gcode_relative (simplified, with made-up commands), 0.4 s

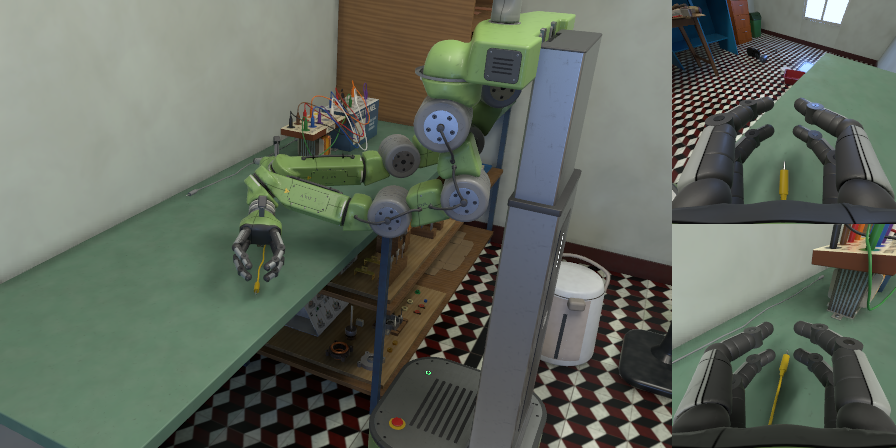R 674 -46 71, 63 -72 -29, -75 -66 -1, 22, tips 18 -19 147, 18 19 147, -18 19 147, -18 -19 147. L 355 490 79, -47 80 -36, 85 52 6, 22, tips 18 19 147, 18 -19 147, -18 -19 147, -18 19 147. Base. Camera -295 1411 742, 41 -80 -44, -88 -47 3

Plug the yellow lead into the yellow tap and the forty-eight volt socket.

T1 G91 G1 X4.2 Y7.1 Z-6.5 A-0.9 B0.3 C0.7 S21.8
T2 G91 G1 X-1.0 Y-1.8 Z-2.6 A0.3 B-0.3 C-0.1 S21.7
